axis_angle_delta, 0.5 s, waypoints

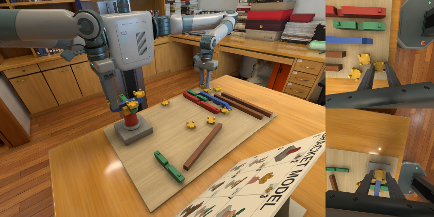R 485 -296 926, 0 0 -100, -100 2 0, 44. L 408 293 765, 0 0 -100, -98 -18 0, 34. Base. Camera 1012 -413 1223, -70 45 -56, 58 81 -7

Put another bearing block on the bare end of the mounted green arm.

right position: 0.0 -0.2 2.2; rotation: -0.06 -0.38 0.92 1.1
left position: 0.0 -1.2 3.6; gripper: 2.8
base: 0.0 0.0 0.0
